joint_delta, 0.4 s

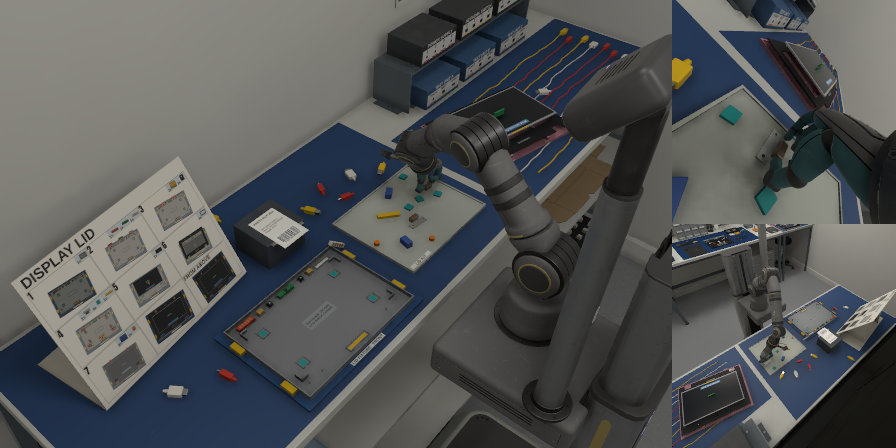R joints -2 38 -24 99 -34 41 101, 474 -231 12, 0 0 -100, -4 -100 0, 18, tips 14 18 91, 14 61 92, 5 36 62. Torso joints 537. Base. Camera -245 970 1169, 47 -56 -68, -76 -65 0

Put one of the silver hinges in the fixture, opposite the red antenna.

R499508499501499493506498t500500500i500497500m500500500 B500500500
